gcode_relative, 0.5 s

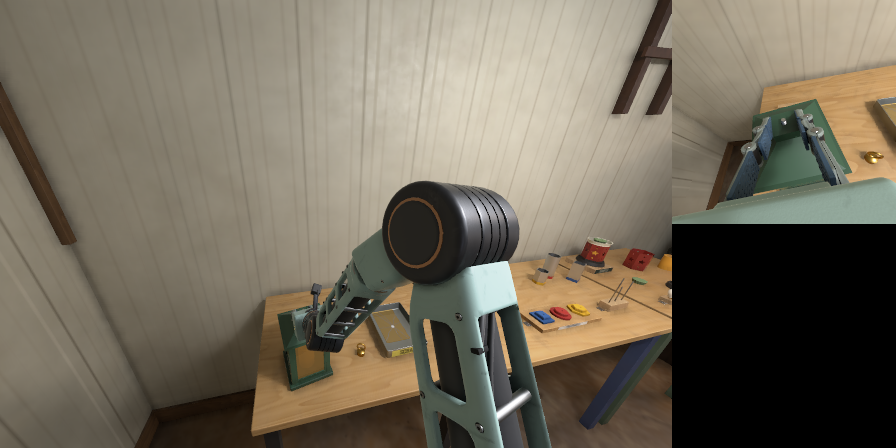R 576 239 249, 79 29 -54, 35 -94 1, 39. Base. Camera 13 135 783, 93 0 -37, 0 -100 0

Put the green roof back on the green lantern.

G91 G1 X0.5 Y-0.3 Z-3.2 A0.0 B0.0 C0.0 S64.4
